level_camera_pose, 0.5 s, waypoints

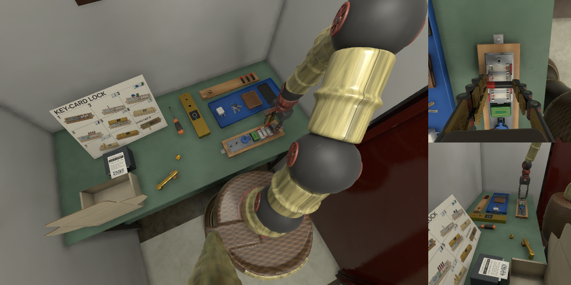R 293 845 452, 0 100 -1, 41 -1 -91, 48. Base. Camera 938, -1 92 39, 100 1 0
R573711363500600499541499409048 B500500500

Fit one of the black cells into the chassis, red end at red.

R573714363500600500541500409045
